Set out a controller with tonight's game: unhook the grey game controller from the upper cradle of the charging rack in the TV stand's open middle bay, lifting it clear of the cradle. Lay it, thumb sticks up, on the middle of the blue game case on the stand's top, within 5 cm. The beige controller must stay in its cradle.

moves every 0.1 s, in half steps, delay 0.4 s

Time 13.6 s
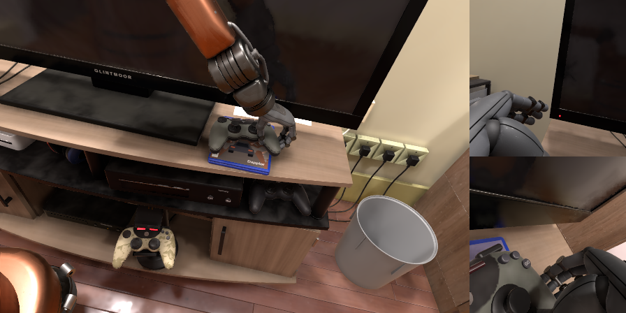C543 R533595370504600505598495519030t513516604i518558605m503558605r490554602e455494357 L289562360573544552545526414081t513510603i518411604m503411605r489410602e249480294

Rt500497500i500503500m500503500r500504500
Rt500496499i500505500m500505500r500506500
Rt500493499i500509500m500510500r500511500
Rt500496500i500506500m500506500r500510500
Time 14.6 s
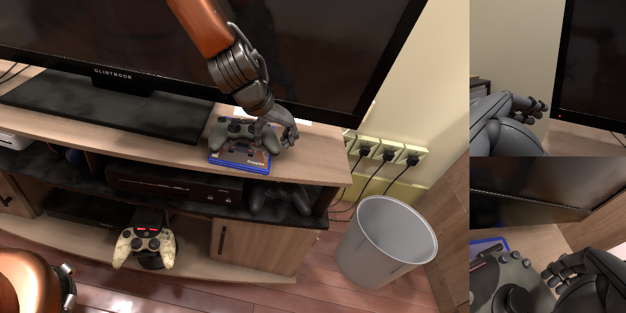C543 R532595370504600505598495519045t513510604i518567605m503567605r490567602e455494357 L289562360573544552545526414081t513510603i518411604m503411605r489410602e249480294

R498474498505500488500t500487500i500514500m500514500r500514500
R496456496507500482500t500489500e447506543
R497442492508502476500
R495438488510502471500
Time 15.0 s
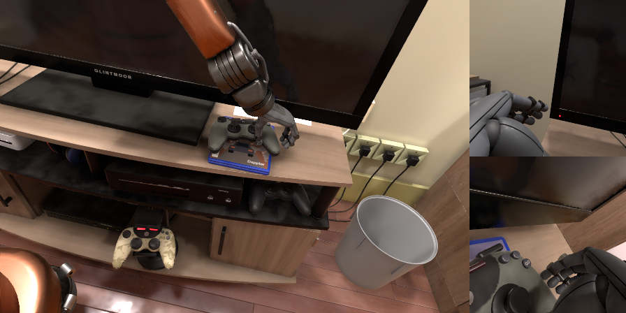C543 R532595370504600505598495519044t513511604i518567605m503567605r490568602e455494356 L289562360573544552545526414081t513510603i518411604m503411605r489410602e249480294

R495442480512502467500
R494450474512500467500
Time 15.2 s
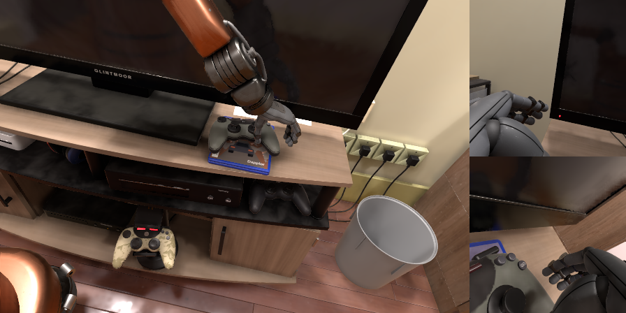C543 R532593370508599507598491519062t513503604i518577606m503577606r490577603e452494360 L289562360573544552545526414081t513510603i518411604m503411605r489410602e249480294

R492458467512500467500
R490466463512502465500
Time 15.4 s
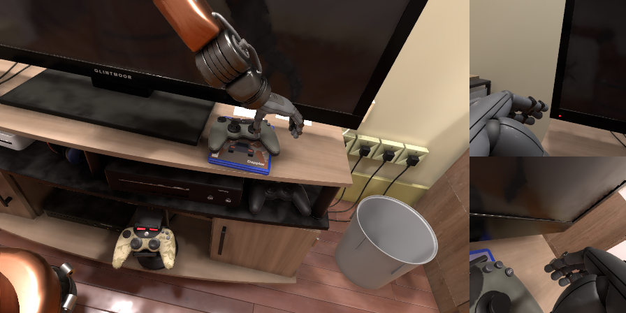C543 R532587369516598510597482518070t513498604i518581605m503581605r490581602e445495365 L289563360573544552545526414081t513510603i518411604m503411605r489410602e249481294

R492470463512502465500
R492472463512500467500e464562492
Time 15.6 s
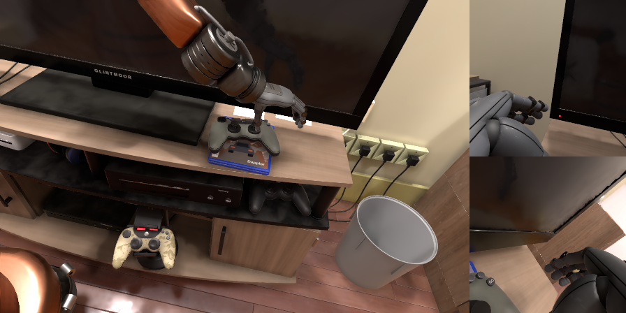C543 R532580366528595514594469516071t513498604i518581605m503581605r490581602e438498368 L289562360573544552545526414081t513510603i518411604m503411605r489410602e249480294

R493472461512500467500
R492474465512502469500
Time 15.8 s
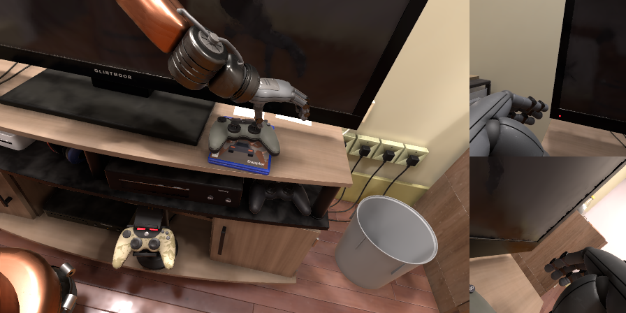C543 R532575363540590518589457514071t513498604i518581605m503581605r490581602e432502370 L289562360573544552545526414081t513510603i518411604m503411605r489410602e249480294

R492476469512502473500
R495484478507500480500
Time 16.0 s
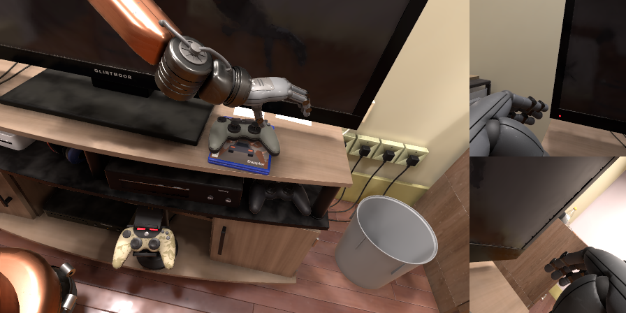C543 R531571359552583522583445511071t513498604i518581605m503581605r490581602e428508370 L289563360573544552545526414081t513510603i518411604m503411605r489410602e249481294

R497490484505500488500
R499494492502500494500
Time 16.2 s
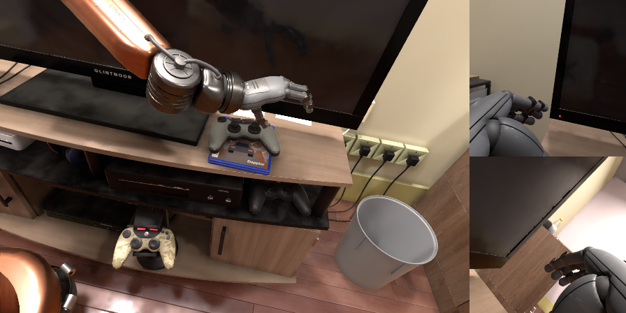C543 R531567355562574525575434509071t513498604i518581605m503581605r490581602e425515369 L289562360573544552545526414081t513510603i518411604m503411605r489410602e249480294

R500498498
hold
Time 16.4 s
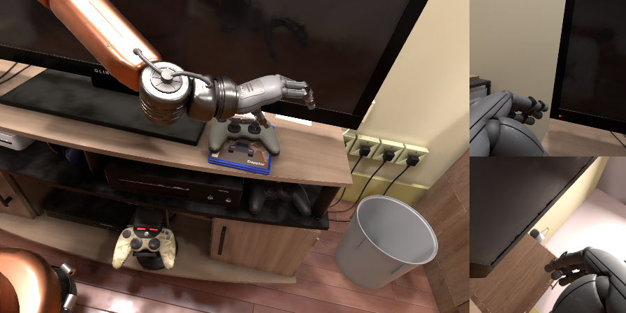C543 R530564352570566528568427505071t513498604i518581605m503581605r490581602e423519368 L289562360573544552545526414081t513510603i518411604m503411605r489410602e249480294

hold
hold
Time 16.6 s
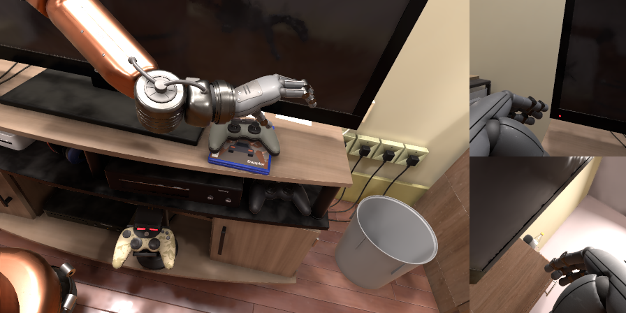C543 R530563350573562529564423504071t513498604i518581605m503581605r490581602e423521367 L289562360573544552545526414081t513510603i518411604m503411605r489410602e249481294

hold
hold
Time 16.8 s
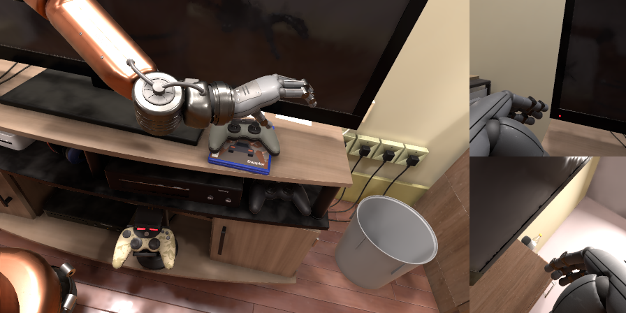C543 R530563349573561529563423504071t513498604i518581605m503581605r490581602e423521367 L289562360573544552545526414081t513510603i518411604m503411605r489410602e249480294

hold
hold
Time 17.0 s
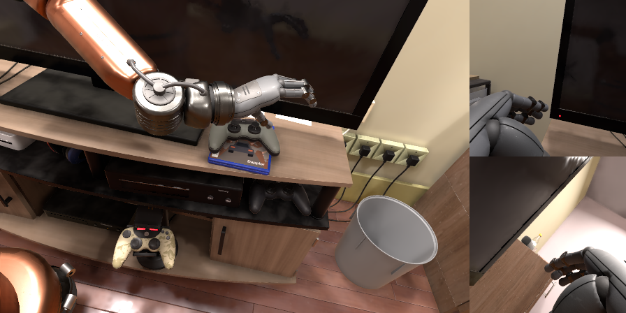C543 R530563350573561529563423504071t513498604i518581605m503581605r490581602e423521367 L289562360573544552545526414081t513510603i518411604m503411605r489410602e249480294

hold
hold
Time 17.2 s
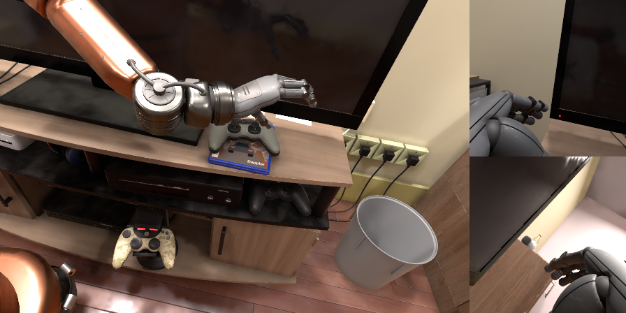C543 R530563350573561529563423504071t513498604i518581605m503581605r490581602e423521367 L289562360573544552545526414081t513510603i518411604m503411605r489410602e249480294

hold
hold
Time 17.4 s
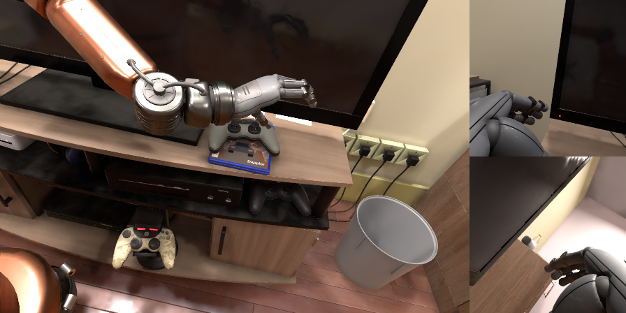C543 R530563350573561529563423504071t513498604i518581605m503581605r490581602e423521367 L289562360573544552545526414081t513510603i518411604m503411605r489410602e249480294

done
